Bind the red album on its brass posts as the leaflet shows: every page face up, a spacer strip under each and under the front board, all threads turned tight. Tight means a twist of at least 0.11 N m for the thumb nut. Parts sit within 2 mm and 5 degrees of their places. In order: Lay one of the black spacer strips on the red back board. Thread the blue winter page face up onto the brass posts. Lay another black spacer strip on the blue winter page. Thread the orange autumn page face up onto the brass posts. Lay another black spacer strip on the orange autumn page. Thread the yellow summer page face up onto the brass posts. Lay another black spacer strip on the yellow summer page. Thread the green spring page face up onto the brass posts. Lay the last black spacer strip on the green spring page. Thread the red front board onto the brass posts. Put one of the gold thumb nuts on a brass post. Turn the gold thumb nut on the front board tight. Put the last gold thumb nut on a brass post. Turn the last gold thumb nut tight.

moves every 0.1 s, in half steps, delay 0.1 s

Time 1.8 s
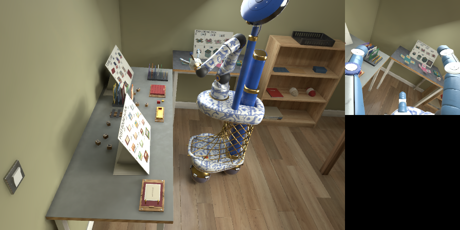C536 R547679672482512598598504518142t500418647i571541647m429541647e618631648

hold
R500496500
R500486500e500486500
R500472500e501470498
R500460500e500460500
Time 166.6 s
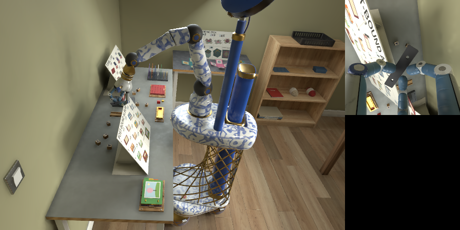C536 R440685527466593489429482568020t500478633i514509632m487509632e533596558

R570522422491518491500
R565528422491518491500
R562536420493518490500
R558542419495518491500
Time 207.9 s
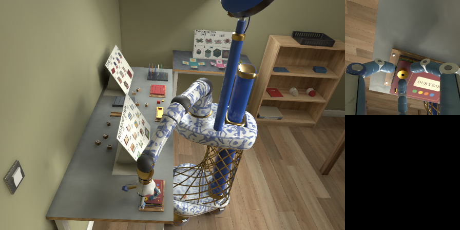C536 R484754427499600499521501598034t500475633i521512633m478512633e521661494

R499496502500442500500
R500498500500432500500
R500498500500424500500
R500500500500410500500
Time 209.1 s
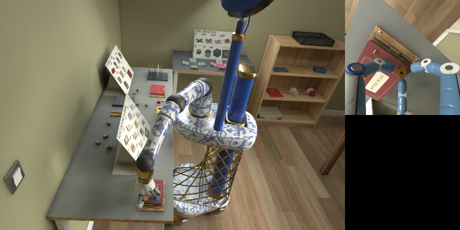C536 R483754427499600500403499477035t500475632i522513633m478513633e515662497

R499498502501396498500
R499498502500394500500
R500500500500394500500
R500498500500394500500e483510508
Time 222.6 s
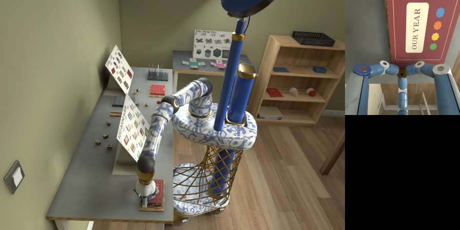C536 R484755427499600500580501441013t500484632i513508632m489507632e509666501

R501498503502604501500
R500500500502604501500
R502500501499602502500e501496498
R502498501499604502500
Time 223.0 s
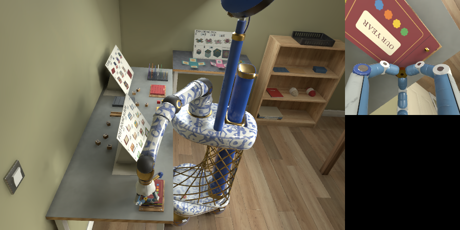C536 R484755427499600500515500401013t500484632i512508632m488507632e511665499

R502500501500604500500
R502500501500604500500i491494494m509493493
R502500501500604500500
R502498501500604500500
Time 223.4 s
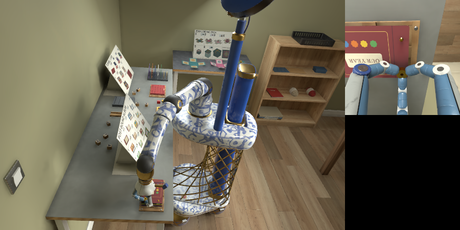C536 R484755428499600500440500420013t500484632i512508632m488507632e512664499

R503498499499604502500
R503500499501604503500
R503500499502604501500
R503500499500604500500
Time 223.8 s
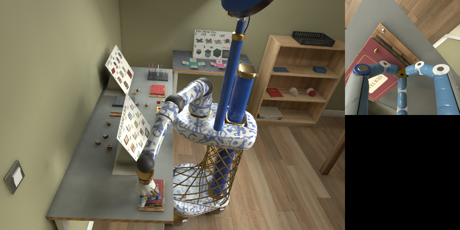C536 R484755428499600500401499486013t500484632i512508632m488507632e514663498

R503500499499604502500
R503498499499604502500
R503498499500604500500i492493494
R503498499500604500500
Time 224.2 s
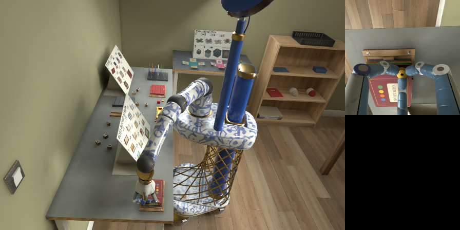C536 R484755428499600499421500561013t500484632i512508632m488507632e517662496

R503500499501602503500
R501500498501602503500
R501498498500594500500
R501498498500582500500t500506496i492494495m508493494
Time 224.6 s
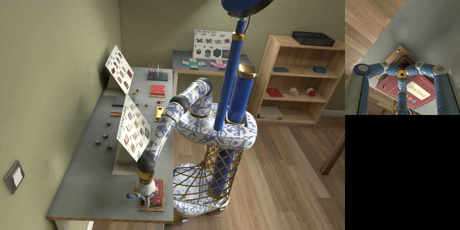C536 R484755428499600500477500597013t500484632i512508632m488507632e520661495

R501500498500552500500t500503499i496497498m504497498
R501500498500522500500t500499500i499500500m501500500
Ri501500500m499500500
Rt500498499i501500499m498500499
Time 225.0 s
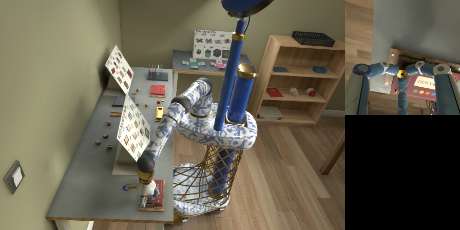C536 R484755428499600499528501596015t500484632i513508633m488507633e521661494

Rt500498500i501501499m498501499
Rt500496500i503502499m497502499
Rt500494501i507504500m493504500
Ri507503500
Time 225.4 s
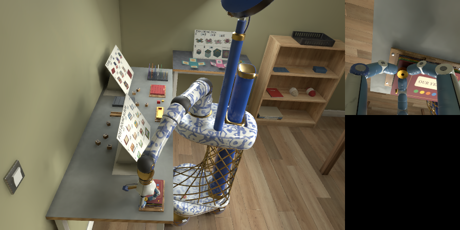C536 R484755428499600499528501596022t500480632i516510632m485509632e521662494

Ri504502501
R499498502
R499496502500492500500
R500494500500482500500
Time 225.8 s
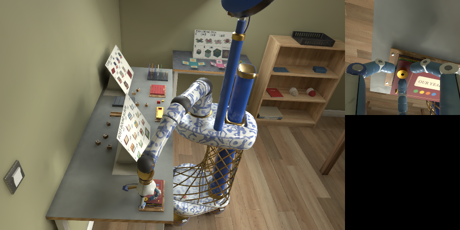C536 R484755428499600499527501596032t500476633i521513633m479512632e521662494

R500494500500462500500
R500494500500444500500
R500496500500434500500
R500498500500426500500
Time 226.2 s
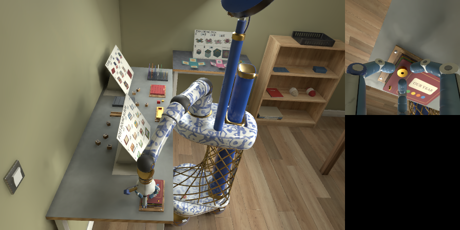C536 R484754428499600500494500600033t500476633i521513633m479512632e520661495

R499500502500414500500
R499500502498400499500
R500500500499394497500
R500500500500394500500
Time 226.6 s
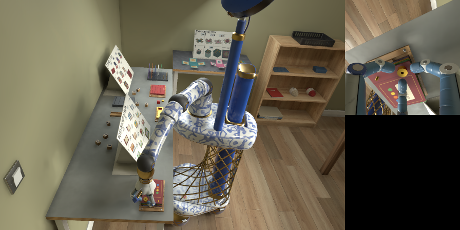C536 R484754428499600499432500573033t500476633i521513633m479512632e518661496

R500500500500396500500e482504512
R502498501501394498500
R499498502501394498500
R500498500498394499500
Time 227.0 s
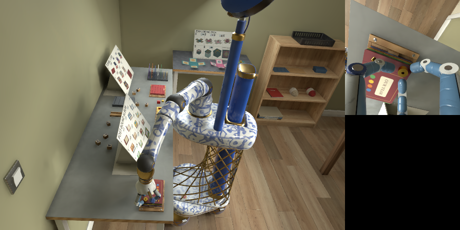C536 R484754428499600500400499501033t500476633i521513633m479512632e515662497

R500500500498396499500
R500500500500394500500
R500500500501394498500
R500498500501396498500
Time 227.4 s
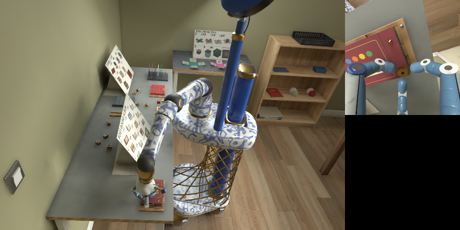C536 R484754428499600500430499429033t500476633i521513633m479512632e512662499

R499500502500396500500
R500500500500394500500
R500498500501394498500
R500498500501394498500
